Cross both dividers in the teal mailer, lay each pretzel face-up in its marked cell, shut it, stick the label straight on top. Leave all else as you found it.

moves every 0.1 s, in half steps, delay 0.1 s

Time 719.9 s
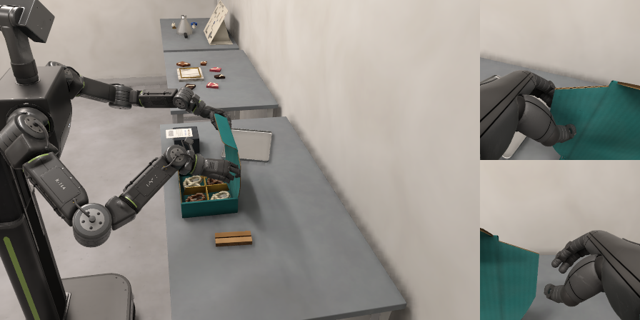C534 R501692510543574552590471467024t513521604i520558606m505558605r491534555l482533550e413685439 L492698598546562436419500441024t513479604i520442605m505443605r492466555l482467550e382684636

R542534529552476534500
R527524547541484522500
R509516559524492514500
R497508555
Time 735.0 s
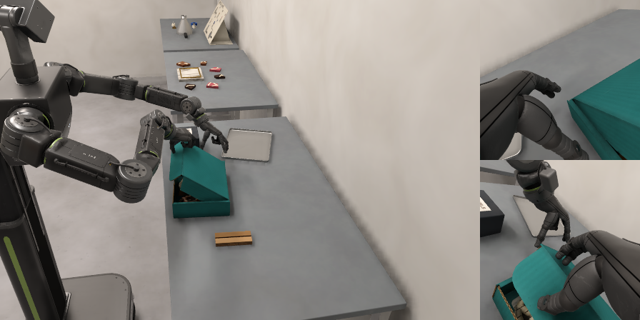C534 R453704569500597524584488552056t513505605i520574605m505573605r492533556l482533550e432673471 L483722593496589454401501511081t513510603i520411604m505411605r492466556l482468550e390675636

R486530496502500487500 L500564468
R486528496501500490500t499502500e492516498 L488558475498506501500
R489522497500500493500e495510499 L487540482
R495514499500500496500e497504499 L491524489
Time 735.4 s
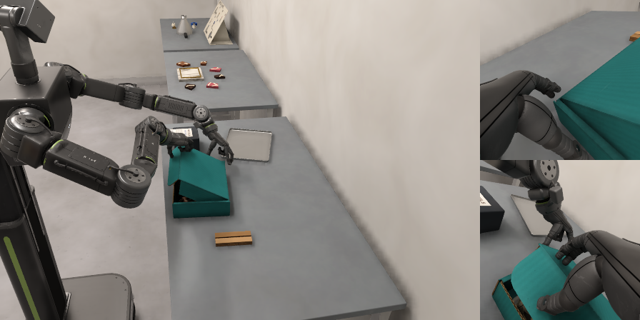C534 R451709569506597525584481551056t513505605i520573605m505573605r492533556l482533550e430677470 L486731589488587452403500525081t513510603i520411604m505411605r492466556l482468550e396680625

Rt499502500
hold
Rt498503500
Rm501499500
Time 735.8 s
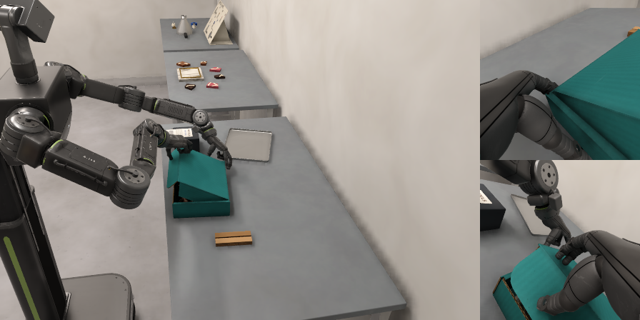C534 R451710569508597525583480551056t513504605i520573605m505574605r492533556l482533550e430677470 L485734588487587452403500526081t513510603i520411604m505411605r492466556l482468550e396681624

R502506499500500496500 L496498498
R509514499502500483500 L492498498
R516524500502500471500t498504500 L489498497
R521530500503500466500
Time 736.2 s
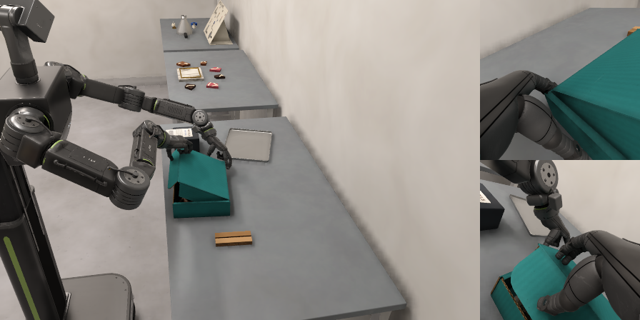C534 R452712569513596525582476551056t513504605i520573605m506573605r492533556l482533550e430678470 L484734587487587452403500526081t513510603i520411604m505411605r492466556l482468550e396681624

R519534501502500468500 L494498497500502500500
R512536500502500476500m499500500
R503534498502500483500t498505500
R496532498502500487500e488520500 Li501504502
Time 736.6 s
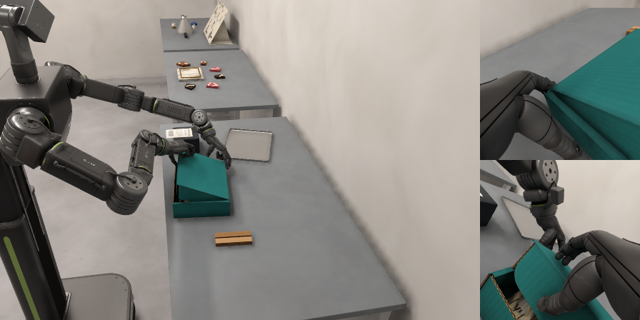C534 R455716570528592526578462551056t513504604i520573605m506573605r492533556l482533550e427682470 L484734587487587452403500526081t513510603i519408603m505411605r492466556l482468550e395681625

R492530498e491516501
R489528497500500493500t497506500 Li501505502
R489524497 Li501505502
Li501505502
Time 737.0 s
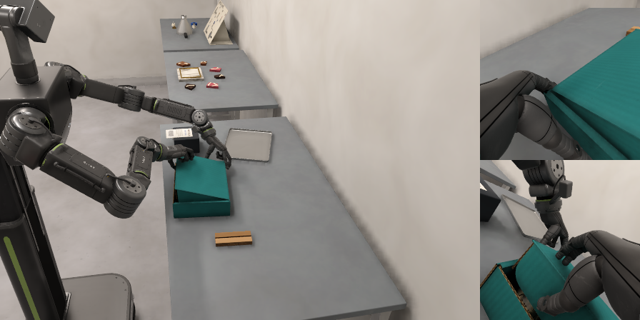C534 R453721569532591527576459550056t513504604i520573605m505573605r492533556l482533550e426685470 L484734587487587452403500526081t513510603i520409604m505411605r492466556l482468550e396681625

Rt497506500i500499500 Li501505502
hold
Rm501499500
R500502500500500500500 Li501505502
Rt497504500i500500501m501501500
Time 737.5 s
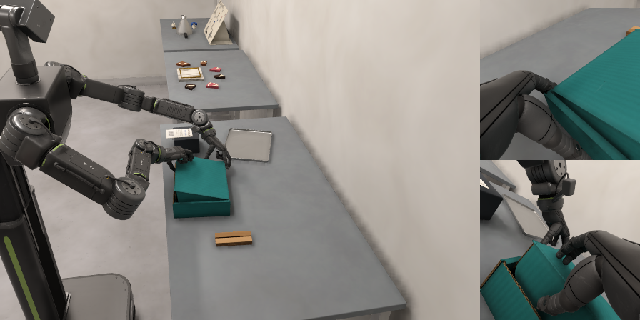C534 R453722569533591527575458550057t513505604i520574605m505574605r492533556l482533550e425687470 L484734587487587452403500526081t513510603i520410604m505411605r492466556l482468550e395681625

R499504498499500503500t497498500i500507500m501507500
R495504496500500507500t497491500i500514499m501514500
R494506494498500513500t497486498i500516497m500516500
R493506492498500517500t498487497i500510498m499509500
R491506493499500522500t500491498i500503500
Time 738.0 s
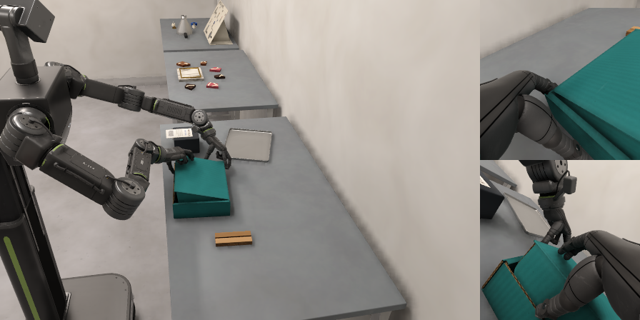C534 R452723569530592527577460550079t511496604i520587604m506587605r492533556l482533550e425687469 L484734587487587452404500526081t513510603i520413605m505411605r492466556l482468550e395681625

R490506494498500524500t502497500i500499501 Li501500500
R488508495498500524500
R487514494497500523500t502502501 Li500499500
R487518494498500520500i500498501m500496501 Li500498500
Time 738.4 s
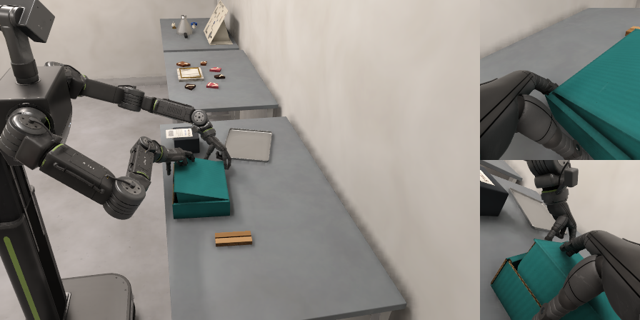C534 R451724568519595526581470550081t512488603i520591604m505592605r492533556l482533550e425685469 L484734587487587452404500526081t513510603i521414605m505411605r492466556l482468550e395681625

R487520494497498515500i500497501e502494496 Li499498499
R489522493498498513500m500494501 Li499498499
R489522493499500510500i500497501m500493501
R491522493m500492501 Li500499500
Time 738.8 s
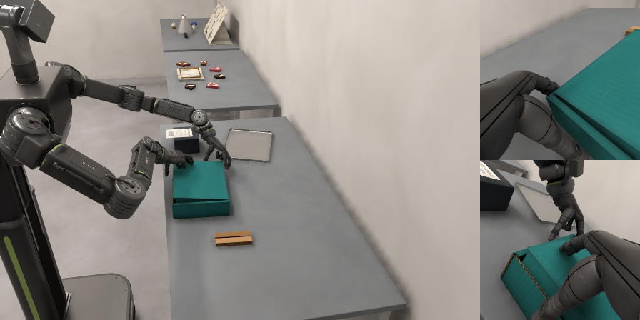C534 R449727568510596525583478551081t513489603i520589604m505594604r492533556l482533550e426685468 L484734587487587452404500526081t513510603i520412605m505411605r492466556l482468550e395681625

R493520495i500501500m500491502 Li500499500
R495516496499500503500
Rm499490502
Rm499489502
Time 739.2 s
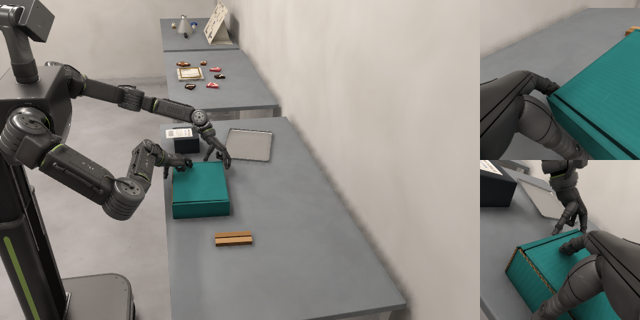C534 R448729567508597525584480551081t513489603i520589604m506593604r492533556l482533550e425686468 L484734587487587452404500526081t513510603i520411604m505411605r492466556l482468550e395681625

Rm499489502
Rm499488502
hold
R494492497t500504501i500496501m499489501 L501486502t500496501i500504501m500504500
R490460494t500505501i500495501m499491501 L506458510t500491501i500510501m500510500
R496426486499500503500t500504501i500495501m500494500 L507426517501498497500t500489501i500512501m500512500
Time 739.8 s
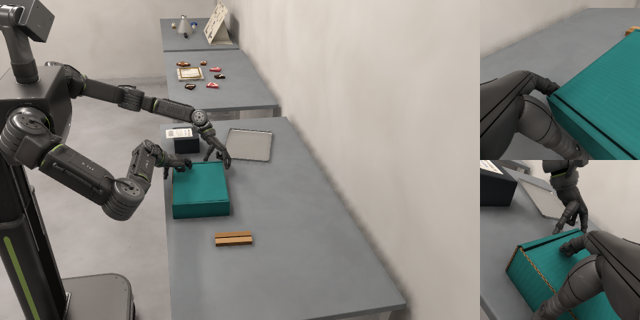C534 R448730567507597525584480551081t513490603i520589604m506588605r492533556l482533550e425686468 L484734587487587452404500526081t513510604i520412605m505411605r492466556l482468550e395681625

R521408465500502507500t500507500i500494500m500495500e526444469 L498402520504496491500t500487500i500512500m500512500
R546408443499504510500t500506500i500495500m500495500e524434449 L480390517506494483500t500489500i500511500m500512500
R567416424500506512500i500496500m500495500e517430434 L457386509508492474500t499489500i500511500m500512500
R576424416503504512500t500505500i500495500m500495500e508432426 L439384503511490468500t500487500i500511500m500512500
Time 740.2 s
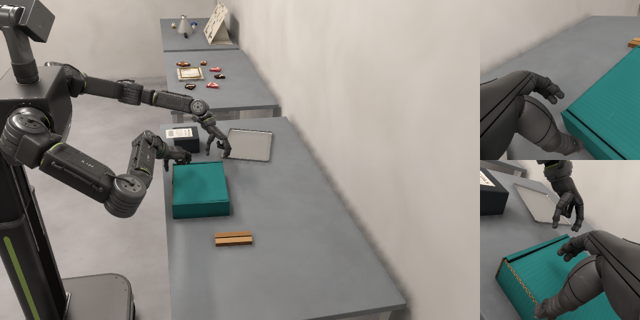C534 R450718563505597525585483550070t513498604i520580605m505580605r492533556l482533550e428679464 L484721590491588453403503525056t513495605i520427605m505426605r492466556l482468550e393676632

R579430410503504510500t500506500i500495500m500495500 L427386499511490463500t500495500i500505500m500505500
R582434406505502509500t500506500i500495500m500495500 L432398495509490467500t500492499i500503499m500503499r500500499l500499500e430456566
R582440403506500506500t500506500i500495500m500495500 L452432493505494476500t500499500i500503500m500503500r501500500
R583444400509498504500t500505500i500495500m500495500 L474464495t500497500i500505500m500505500r500500501
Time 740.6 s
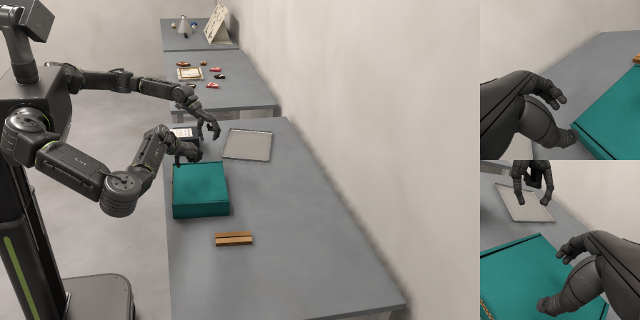C534 R462706549499597526587488548058t513504604i520575605m505574605r492533556l482533550e428669451 L475703592510591459404520520037t513485605i520436605m505436605r492466555l482468550e380669645

R581450397510498501500t500505500i500495500m500495500 L491488496t500498500i500502500m500502500r500500501
R571458407510498501500t500505500i500495500m500495500 Lt501487498i499506499m500505499r499500498l500500499
R546472436t500505500i500495500m500495500 Lt500498500i500501500m500501500r500500499l501500500
R522484466t500504500i500495500m500495500 Lt500494499i500504500m500504499
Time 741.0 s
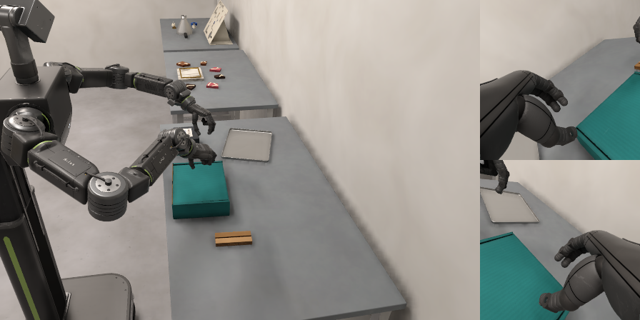C534 R476698534497595530587487548046t513510604i520569605m505568605r492533556l482533550e425662440 L473699591516590460405525518028t513480604i520440605m505440605r492466556l482467550e377667648

Rt500504500i500495500m500495500 Lt499505501i500498501m500499501r500500501l500500501
Rt500504500i500495500m500495500 Li500499500
Rt500504500i500495500m500495500
Rt500504500i500495500m500495500
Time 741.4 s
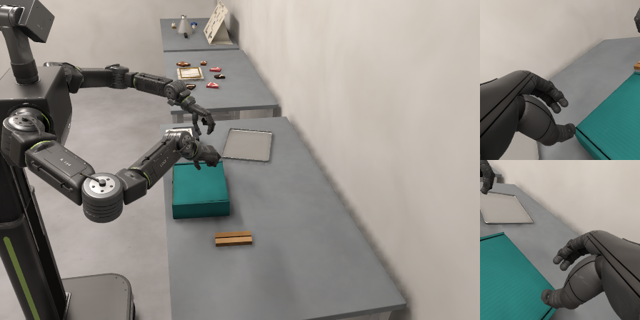C534 R479696529497595532586487549036t513515604i520563605m505562605r492533556l482533550e423661438 L473699591516590460405525519026t513479604i520441605m505441605r492466555l482467550e377667648

Rt500504500i500495500m500495500 B499500502
Rt500504500i500495500m500495500 B494500510
Rt500504500i500495500m500495500 B484499526
Rt500504500i500495500m500495500 B473498544
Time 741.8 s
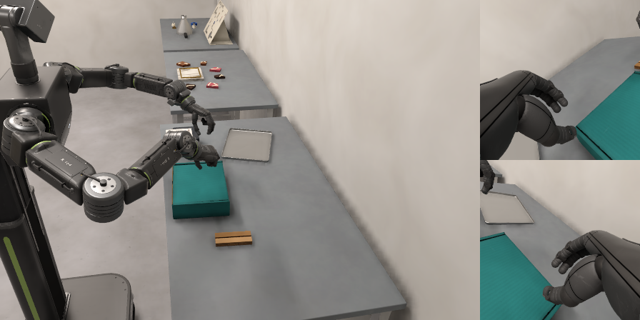C534 R479696531496595532586487549025t513519604i520557605m505556605r492533556l482533550e423661438 L472699592516590460405524518028t512481605i520441605m505441606r492466556l482467550e375667648

Rt500504500i500495500m500495500 B465496558
Rt500504500i500495500m500495500 B460496566
Rt500504500i500495500m500495500 B458495569
Rt500504500i500496500m500497500 B459496567
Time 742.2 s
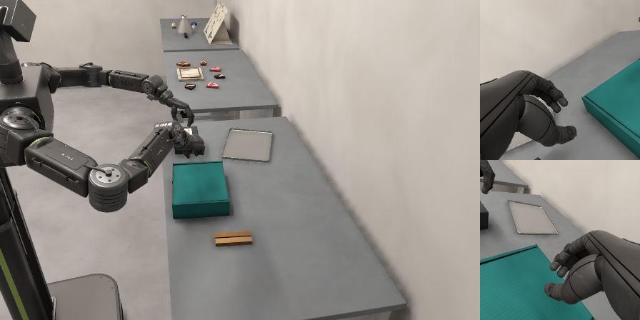C534 R463696549492595531577487562015t513523604i520551606m505550605r492533556l482533550e423661449 L447699608522590463403525503028t512481605i520441605m505441606r492466556l482467550e343667649

Rt500505500 B464496560
Rt500505500 B472497548
Rt500502500 B482498532
Rt500506498i499496498m500497498r500500499l500500499 B492500514
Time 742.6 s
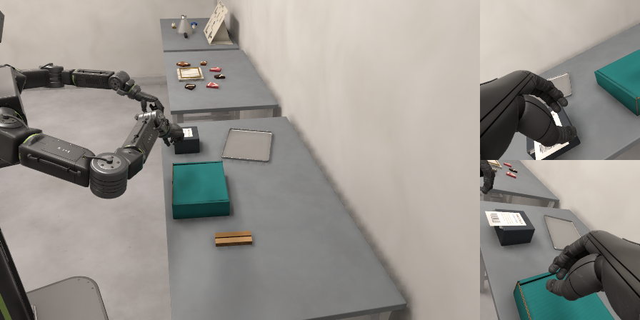C534 R445696565487595529567487573007t513528605i520547606m505547605r492533556l482533550e422661461 L419699621528590467404525488028t512481605i520441605m505441606r492466556l482467550e309667644

Rt500502499i500499499m500499499r499500500l500499500 L504502500
Rt499501500i500501500m500501500l500499500
Rm500502501l500500501
Rm500501501
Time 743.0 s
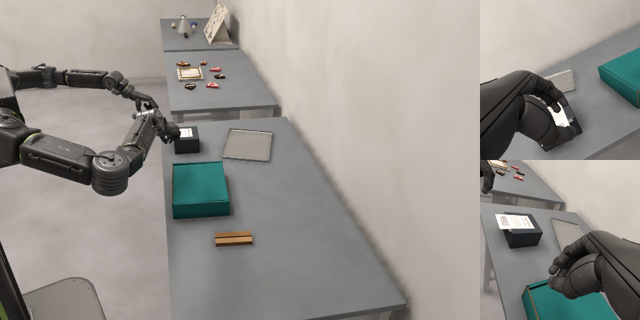C534 R441697569486595528564487576001t513532604i519546604m505546604r491533555l482532550e421661463 L413699624529590468404524484028t512481605i520441605m505441606r492466556l482467550e304667643

hold
Rr501500500
hold
hold
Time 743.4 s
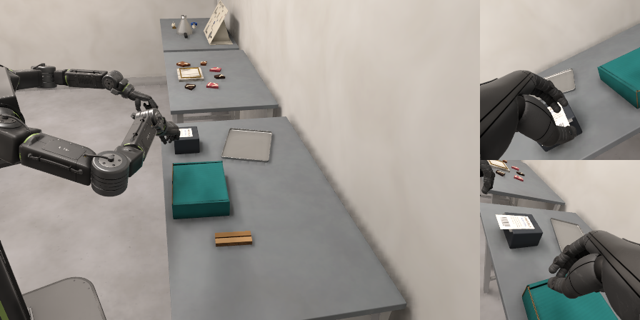C534 R440696568486595529564487576004t512531604i520547605m505547605r491533556l482533550e421661463 L413699624529590468404525484028t512481605i520441605m505441606r492466556l482467550e303667643

R537514476504502514500 L510492494514480504500
R571528451506506529500 L520486491526462505500
R600540430508508537500 L529488486539444503500
R611546421509506534500 L530498485543438498500
